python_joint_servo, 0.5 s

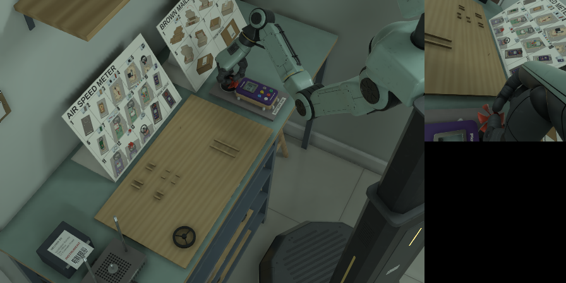R joints 0 31 80 39 -106 -74, 638 121 859, -1 0 -100, 5 100 0, 0, tips 23 41 129, 25 67 131, 8 54 76, -13 52 68. Torso joints 612. Base. Camera -491 780 2288, 52 -27 -81, -47 -88 -1
arm.servo_j([0.007, 0.543, 1.401, 0.680, -1.849, -1.295])
arm.gripper.move(0.000)
arm.move_thumb(0.023, 0.041, 0.129)
arm.move_index(0.025, 0.067, 0.131)
arm.move_middle(0.008, 0.054, 0.076)
arm.move_ring(-0.013, 0.052, 0.068)
torso.move(0.612)
base.move(0.000, 0.000, 0.000)

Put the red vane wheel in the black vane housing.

arm.servo_j([0.020, 0.665, 1.131, 0.660, -1.791, -1.476])
arm.move_thumb(0.023, 0.046, 0.127)
arm.move_index(0.026, 0.062, 0.128)
